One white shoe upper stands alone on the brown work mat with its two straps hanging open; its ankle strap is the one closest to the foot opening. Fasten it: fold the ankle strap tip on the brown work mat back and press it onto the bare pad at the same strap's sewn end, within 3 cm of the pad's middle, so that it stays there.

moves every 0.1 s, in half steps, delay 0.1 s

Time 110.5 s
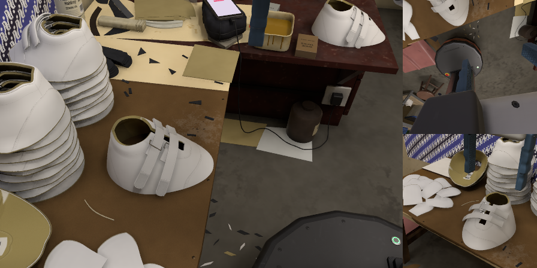C546 R521576373500600500516500599096e578542344

hold
R501506498
R501518498e500518500
R500534500e500536500
R498546499e502542501
R498550499e504540502
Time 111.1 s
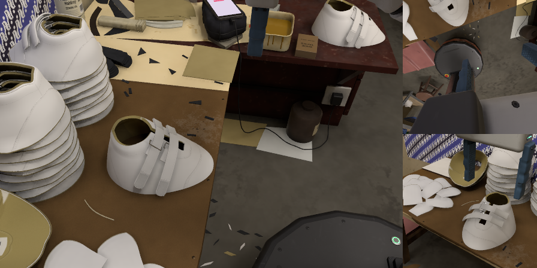C546 R521582373500600500516500599096e578546345

R499542497e502540501
R501538498e500540500
R498534499e498540499
R498522499e494536499
hold
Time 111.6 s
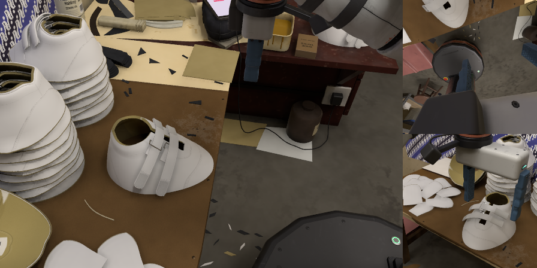C546 R521593373500600500516500599096e579557345

hold
hold
hold
hold
R487510495498510504474
R471520491496520507460
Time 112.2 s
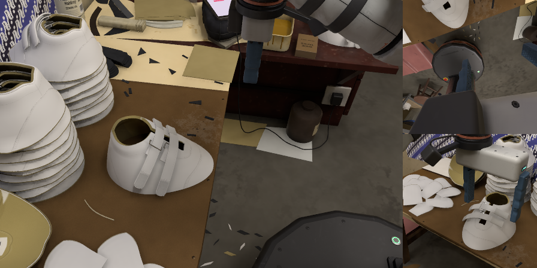C546 R521593373500600500516500599096e578559344

R457528487494528512460
R448532482492536516460
R443534479489542517470
R438536477485548517500
R437538474479552518500
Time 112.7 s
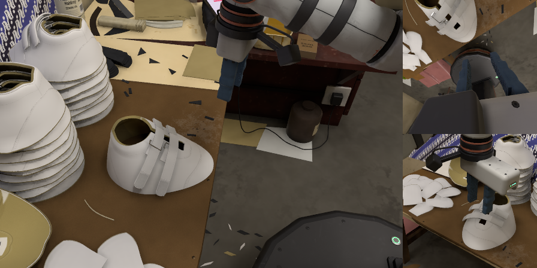C546 R509601369488599495544510589030e576560344

R435538473477556518500
R438536472474558516500
R441534471469558516500
R445530471470556514500
R450526474469554511500
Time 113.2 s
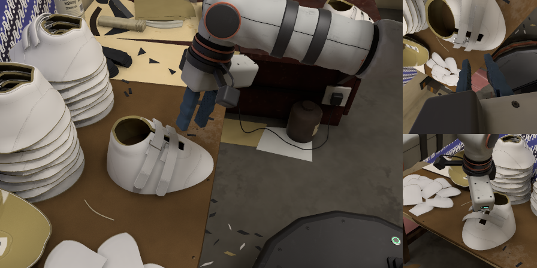C546 R492612362468593483579536550029e572560345

R457522478469550508500
R465520482471544508500
R472516485477536506500
R479510489482528504500
R489504494490516502500
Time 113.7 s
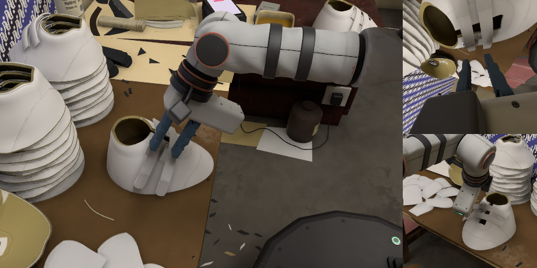C546 R481619356452585477587549500029e569560345

R497500496
hold
hold
R489522492
R475542487497498501500
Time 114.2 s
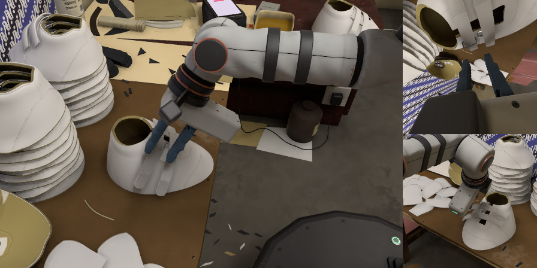C546 R479619356450583477586550491029e569559345

R473542486
R479538489
R481532488
R482528491
R486524493
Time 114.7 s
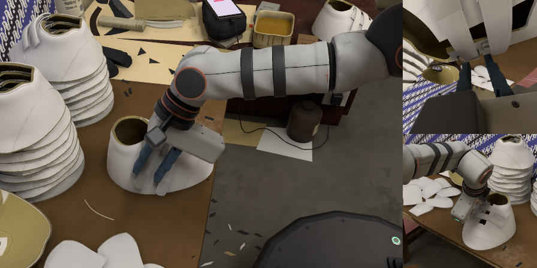C546 R473630352450583475586550491029e560558347

R489520494
R494514495
R500510496
hold
hold
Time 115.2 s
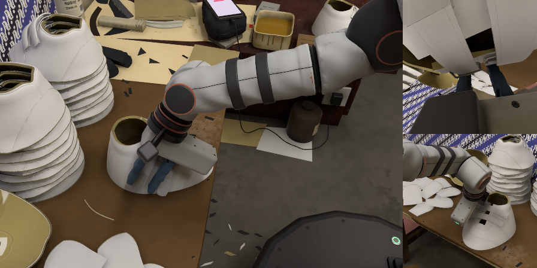C546 R470635351450583475586550491029e555557347

R501500498501500498486
hold
hold
hold
hold
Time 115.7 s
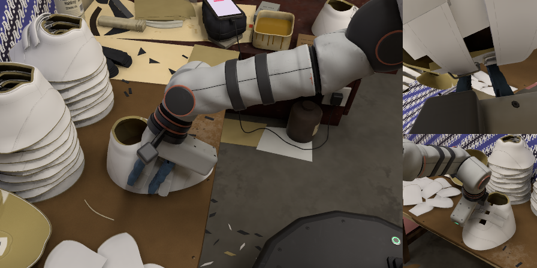C546 R470635351450583475587549492029e555557347

hold
hold
hold
hold
R500500500500500500496
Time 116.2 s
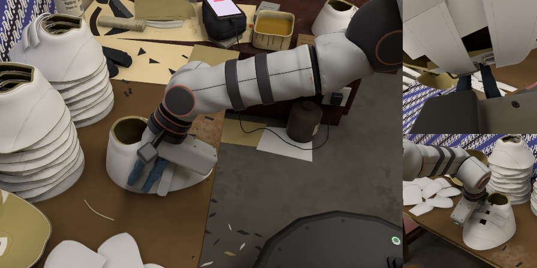C546 R470635351450583475587549492018e555557347

hold
hold
hold
hold
hold
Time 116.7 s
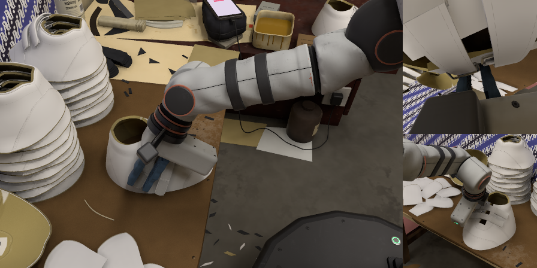C546 R470635351450583475587549492018e555557347

hold
hold
hold
hold
R523490490483492485500
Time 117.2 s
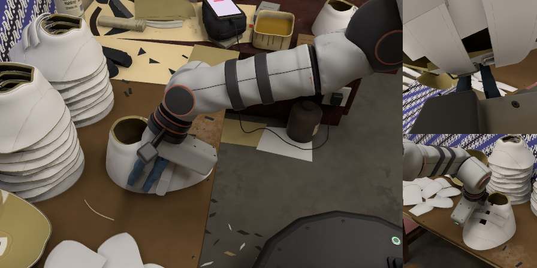C546 R470635351450583475587549492018e555557347

R544480480466482466500
R542472479452470462500
R532466483447462468500
R525462486451460481500
R522462489462464496500
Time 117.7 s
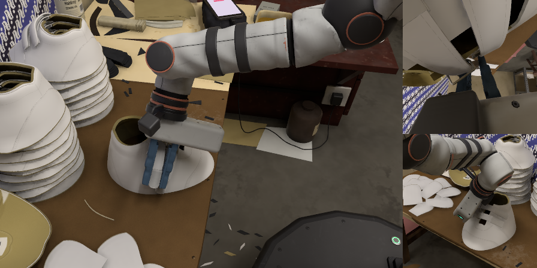C546 R479630347479579442597524498018e547554358

R520466492474468507500
R519472494483474511510
R513484496491484509500
hold
R501498498
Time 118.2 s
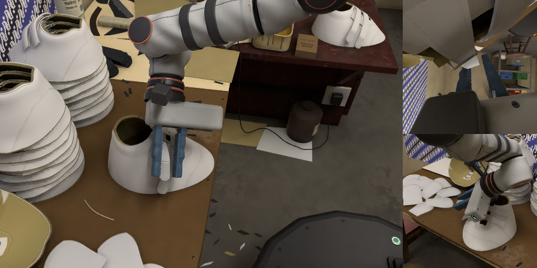C546 R484623345495563423594529518028e538548365

hold
hold
hold
hold
hold
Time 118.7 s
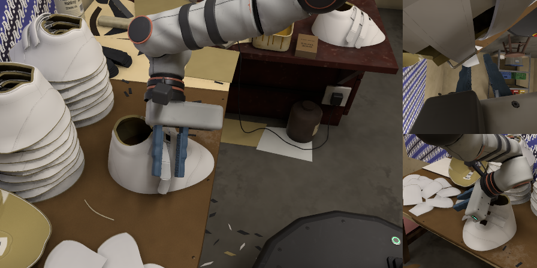C546 R484623345495563423594530518028e538548365

R501498498
hold
hold
hold
hold
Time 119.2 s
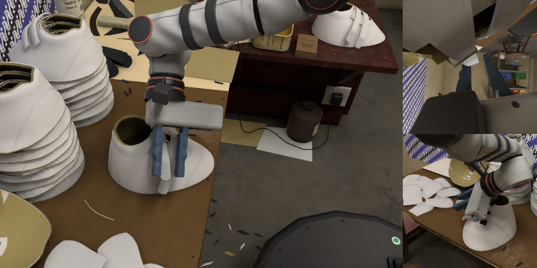C546 R484623345495563423594530518028e538548365

hold
hold
hold
R501500498
hold
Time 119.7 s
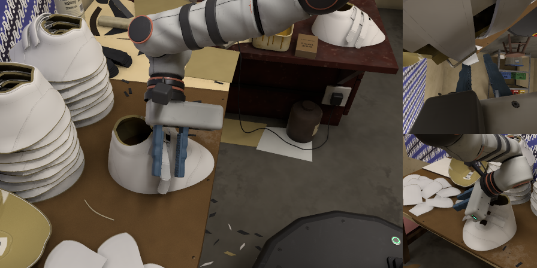C546 R484623345495563423594529518028e538548365

hold
hold
hold
hold
hold
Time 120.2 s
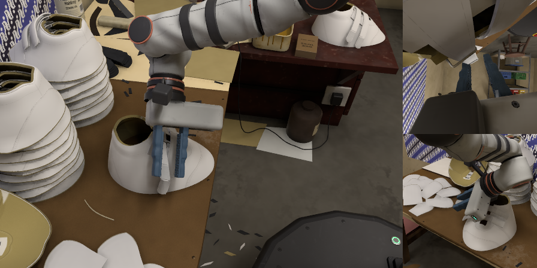C546 R484623345495563423594529518028e538548365

hold
hold
hold
hold
hold
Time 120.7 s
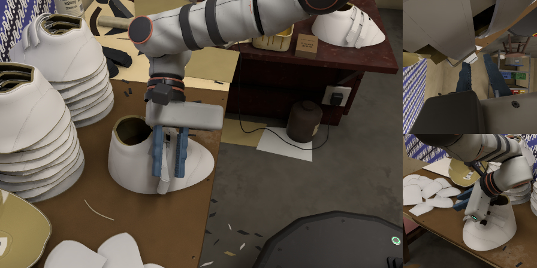C546 R484623345495563423594529518028e538548365

hold
R506502501519488507497
R511506501537476515497
R511504501543474518500
R510504503541474517487
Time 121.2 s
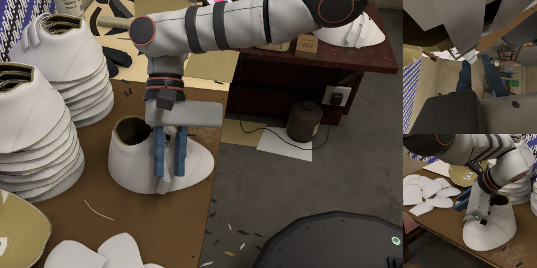C546 R485623345498573432590531531025e543552361

R512506506535470511500
R515508510528466503500
R517508511523464499500
R515506510522468498500
R509502505514480498500
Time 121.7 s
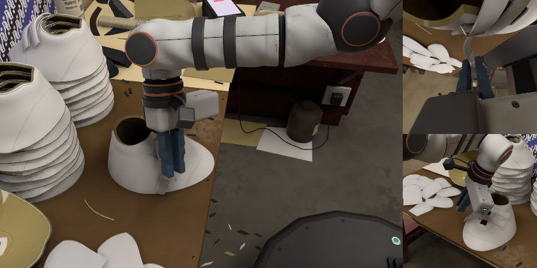C546 R488625348506589455575525561012e545553352

hold
hold
hold
R506496505503486506500
R512490511506470514500
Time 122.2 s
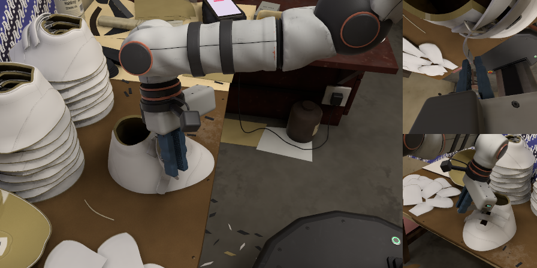C546 R490625349512592464567519572012e544553350

R511488513505464516500
R511488513505464516500
R510482514508468520500
R508476515508472524500
R507472517507474526500
